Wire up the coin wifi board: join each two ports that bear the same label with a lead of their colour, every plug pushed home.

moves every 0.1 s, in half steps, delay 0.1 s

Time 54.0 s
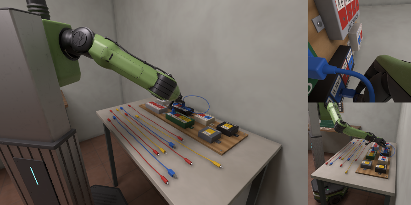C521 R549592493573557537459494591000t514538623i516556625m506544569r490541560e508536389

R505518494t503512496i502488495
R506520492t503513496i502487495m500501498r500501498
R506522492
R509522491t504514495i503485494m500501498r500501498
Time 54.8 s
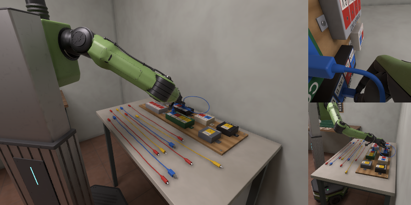C521 R549594493573557537459493591000t513540623i516556625m506545564r490543556e507538389

R503506497t503508497i502489496m500500501r500499501
R499496502499498502500t502497500i500500499m500500502r500499505
R500492504t501489501i499509500m500497508r500500507
R498490504500498500500t501488501i499511500m500499509r500498508
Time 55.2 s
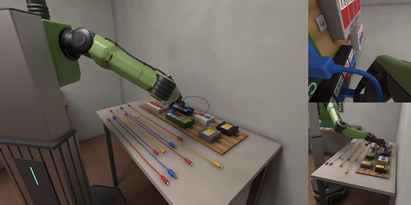C521 R549593493573557538458493591000t515537623i516556625m506545565r490542559e508537389

R496486500498498499500t500489501i498511501r500499505
R491484496496498500500t500495500i499505500r500498503
R487476494493504501500t500499500i499501500m500500502
R482468496491514505500i500499500
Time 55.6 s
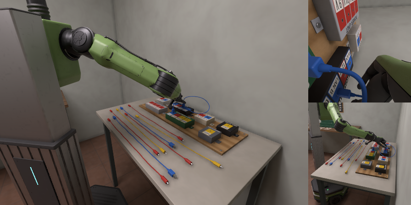C521 R548590493573558537458495591014t515526624i515567625m506544573r490540566e510534389

R470454498494528508500
R455442497501538513500
R428442504512538523500
R400450512524534535500
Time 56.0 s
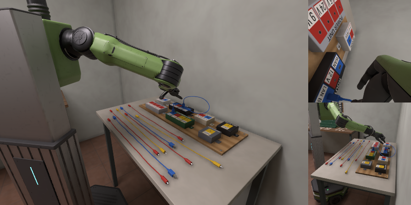C521 R538579492572566519481492598013t515527624i515566625m506543574r490540566e515523390

R386466519533526544500
R382482523535518549500
R382498528536516551500
R384506533534516555500
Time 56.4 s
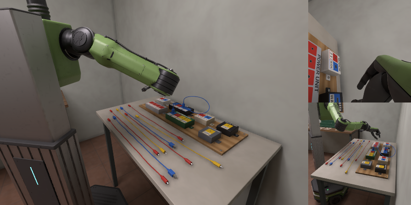C521 R513575497550582527505466594013t515527624i515566625m506543574r490540566e507538389

R385514536532516556500
R388518539527516556500
R389522542523516556500
R388524544518516557500
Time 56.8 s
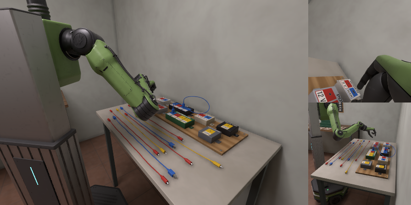C521 R488579506518589541533455583013t515527624i515566625m506543574r490540566e483565395

R389526546514516557500
R388528548509514557500
R389532551506514555500
R393538552503514556500
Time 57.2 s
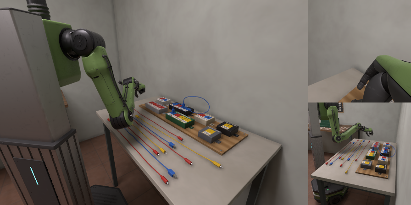C521 R463584516486587547558469575013t515527624i515566625m506543574r490540566e454579406

R408556548499516555500
R424574542497516551500
R451580526495516540500
R478574510495514526500
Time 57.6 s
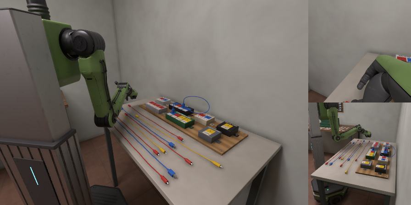C521 R447596524463579549573492568013t515527624i515566625m506543574r490540566e439580412

R496546500496508514500
R501518498
hold
R501500498500500500500
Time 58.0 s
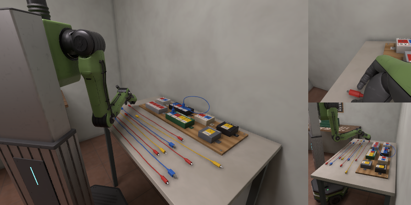C521 R446604525458576549576500565013t515527624i515566625m506543574r490540566e436580413

hold
R502500501
R503504512
R505510522
R505516527
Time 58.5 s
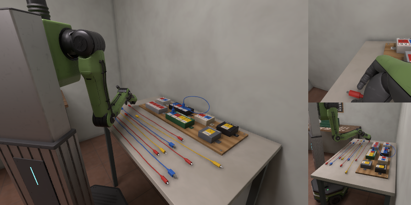C521 R446605527459576549577500564013t515527624i515566625m506543574r490540566e437580415

R505518527
R503520517
R502520505
R501518498
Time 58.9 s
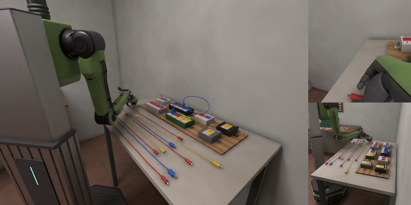C521 R447609531459577549577500564013t515527624i515566625m506543574r490540566e437580418

R501514498
R500508500
R500506500
R500504500
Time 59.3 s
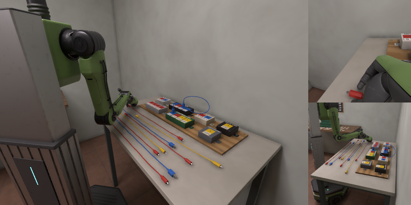C521 R447611531459576549577500564013t516527624i515566625m506543574r490540566e437580418

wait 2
Rt499504500i500496500
hold
Rt499505500i500495500
Rt499505500i500495500
